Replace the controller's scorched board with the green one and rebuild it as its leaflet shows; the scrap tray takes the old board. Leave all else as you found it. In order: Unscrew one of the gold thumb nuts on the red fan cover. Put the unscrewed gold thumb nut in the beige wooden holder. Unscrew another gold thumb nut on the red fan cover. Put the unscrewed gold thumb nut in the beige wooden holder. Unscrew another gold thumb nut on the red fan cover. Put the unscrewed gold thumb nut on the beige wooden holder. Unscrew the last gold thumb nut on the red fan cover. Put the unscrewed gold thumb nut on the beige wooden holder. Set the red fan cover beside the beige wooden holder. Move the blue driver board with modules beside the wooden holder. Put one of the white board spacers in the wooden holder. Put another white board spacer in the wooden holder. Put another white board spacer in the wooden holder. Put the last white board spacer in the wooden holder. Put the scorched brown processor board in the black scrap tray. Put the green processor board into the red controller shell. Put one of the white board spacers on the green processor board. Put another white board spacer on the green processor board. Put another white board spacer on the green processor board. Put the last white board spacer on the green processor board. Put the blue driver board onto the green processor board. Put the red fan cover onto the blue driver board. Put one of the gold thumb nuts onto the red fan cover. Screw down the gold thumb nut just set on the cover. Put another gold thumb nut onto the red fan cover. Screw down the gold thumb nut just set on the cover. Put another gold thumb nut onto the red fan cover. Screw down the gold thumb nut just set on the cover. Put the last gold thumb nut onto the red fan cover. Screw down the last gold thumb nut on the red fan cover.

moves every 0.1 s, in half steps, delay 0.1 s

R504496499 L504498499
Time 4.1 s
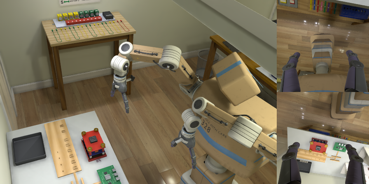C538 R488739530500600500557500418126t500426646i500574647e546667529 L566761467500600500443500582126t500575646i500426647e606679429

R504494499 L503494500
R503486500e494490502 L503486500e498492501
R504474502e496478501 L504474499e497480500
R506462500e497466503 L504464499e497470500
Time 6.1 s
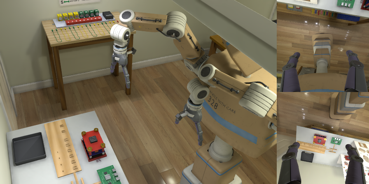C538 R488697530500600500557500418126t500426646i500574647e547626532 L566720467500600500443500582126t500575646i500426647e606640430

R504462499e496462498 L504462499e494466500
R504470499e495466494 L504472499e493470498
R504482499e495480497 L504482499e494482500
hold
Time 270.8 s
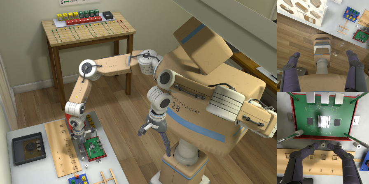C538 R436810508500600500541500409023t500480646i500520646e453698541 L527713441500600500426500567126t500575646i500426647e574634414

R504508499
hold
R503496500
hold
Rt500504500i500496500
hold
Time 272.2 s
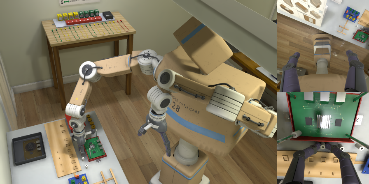C538 R437812508500600500541500409009t500487646i500512647e453699540 L527713441500600500426500567126t500575646i500426647e574634414

Rt500510495i500485493
Rt500511496
Rt500510496
hold
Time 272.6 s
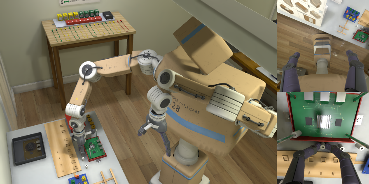C538 R437812508500600500541500409007t500488645i500511646e453699540 L527713441500600500426500567126t500575646i500426647e574634414

hold
R503480500
R503462500
R503442500
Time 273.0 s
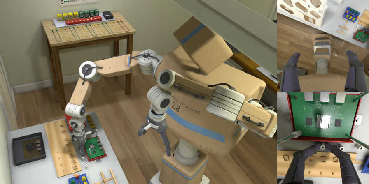C538 R437809508499600500541500409007t500488645i500511646e453697542 L527713441500600500426500567126t500575646i500426647e574634414

R503428503
R504416505500500497500
R508418506500504497500
R516434518502520499500
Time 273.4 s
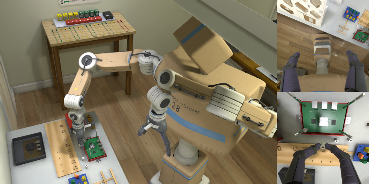C538 R437794509500600500541500409007t500488645i500511646e452688550 L527713441500600500426500567126t500575646i500426647e574634414

R526456533502538499500
R541476552502558499500e514484552
R551490570500574500500e523488565
R555496574500580500500e528490568
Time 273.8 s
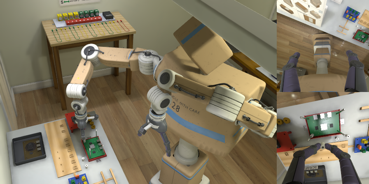C538 R443786518500600500507500400007t500488645i500511646e456685562 L527713441500600500426500567126t500575646i500426647e574634414

R555498572499580498500
R549498561499568498500
R534500545502548499500
R518500524502524499500
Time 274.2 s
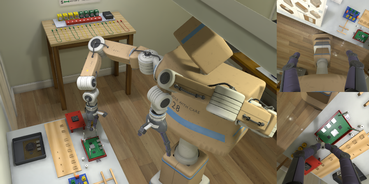C538 R454786532500600500455500411007t500488645i500511646e462683575 L527713442500600500426500567126t500575646i500426647e574634414

hold
hold
R503496500500500500500
hold
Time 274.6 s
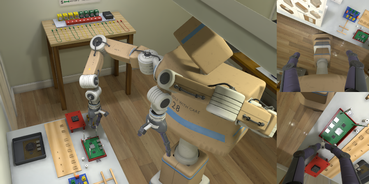C538 R455786534500600500449500414007t500488645i500511646e463682575 L527713441500600500426500567126t500575646i500426647e574634414

R504500499
R504506499
R504508499
R503506497
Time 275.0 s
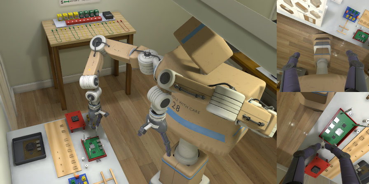C538 R455788534500600500449500414007t500488645i500511646e462683575 L527713441500600500426500567126t500575646i500426647e574634414

R503506497
R503506500
R504506502
R503506500
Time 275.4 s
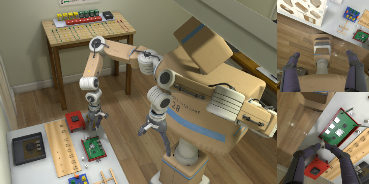C538 R455790534500600500449500414007t500488645i500511646e462684574 L527713441500600500426500567126t500575646i500426647e574634414

R503506500
R503508500
R503508500
R503506500
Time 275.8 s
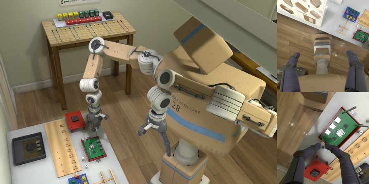C538 R455792533500600500449500414007t500488645i500511646e461684573 L527713441500600500426500567126t500575646i500426647e574634414

R503506500
R503506500
hold
R503498500
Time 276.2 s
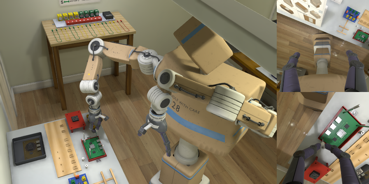C538 R455794534500600500449500414007t500488645i500511646e461685572 L527713441500600500426500567126t500575646i500426647e574634414

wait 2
R503508500
R503520500
R503524500
R503524500
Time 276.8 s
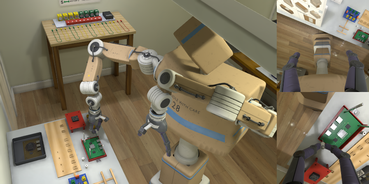C538 R455798534500600500449500414007t500488645i500511646e460687570 L527713441500600500426500567126t500575646i500426647e574634414

R504524502
R503524500t500511495i500487495
R503524500
R504522499
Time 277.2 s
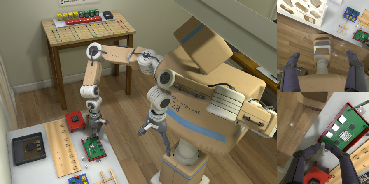C538 R455804534501600500449500414007t500488645i500511646e459690567 L527713441500600500426500567126t500575646i500426647e574634414

R504518499
R503512500
R503504500
Rt500510496i500485494
